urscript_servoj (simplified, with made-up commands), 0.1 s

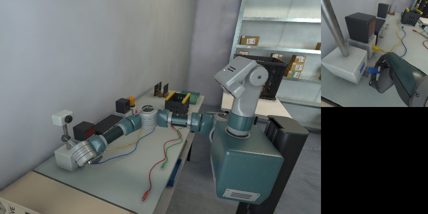R joints 90 7 -101 64 -122 106 -14, 678 -56 38, 48 -9 -87, -20 -98 -1, 6, tips 18 32 106, 18 61 108, 6 45 64, -10 42 57, -22 41 52. Torso joints 656. Base. Camera 252 550 630, 12 -91 -39, -99 -15 5
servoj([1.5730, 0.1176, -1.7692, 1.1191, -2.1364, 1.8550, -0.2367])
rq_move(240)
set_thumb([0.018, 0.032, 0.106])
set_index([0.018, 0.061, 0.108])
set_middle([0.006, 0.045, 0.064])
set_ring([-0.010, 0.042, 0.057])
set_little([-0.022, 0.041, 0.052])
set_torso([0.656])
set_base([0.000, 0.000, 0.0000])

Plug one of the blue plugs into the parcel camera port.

servoj([1.5714, 0.0857, -1.7822, 1.0633, -2.1375, 1.8690, -0.2562])
rq_move(255)
set_thumb([0.017, 0.033, 0.105])
set_index([0.019, 0.057, 0.106])
set_middle([0.006, 0.044, 0.064])
set_ring([-0.011, 0.042, 0.057])
set_little([-0.021, 0.040, 0.053])
set_base([0.000, 0.000, 0.0001])
